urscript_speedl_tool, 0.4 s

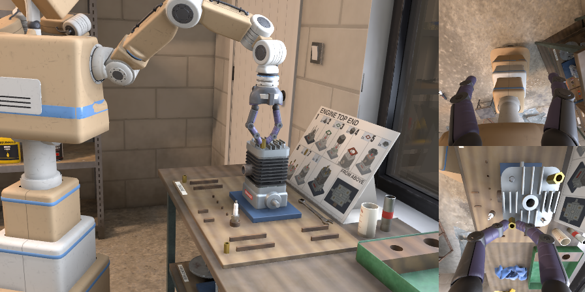R 134 294 1151, 0 100 0, 96 0 27, 8, tips 0 -12 146, 0 12 146. L -490 316 1604, 0 100 0, 99 0 -17, 126, tips 0 75 146, 0 -74 147. Base. Camera 529, 1 27 96, 100 -4 0

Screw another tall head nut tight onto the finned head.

speedl(in_tool([0.001, 0.000, 0.000, 0.00, 0.01, 2.06]), a=5) # right
rq_move(255) # right
set_thumb([0.000, 0.000, 0.000]) # right
set_index([0.000, 0.000, 0.000]) # right
speedl(in_tool([0.000, 0.000, 0.000, 0.00, 0.00, 0.00]), a=5) # left
rq_move(0) # left
set_thumb([0.000, 0.000, 0.000]) # left
set_index([0.000, 0.000, 0.000]) # left
set_base([0.000, 0.000, 0.000])
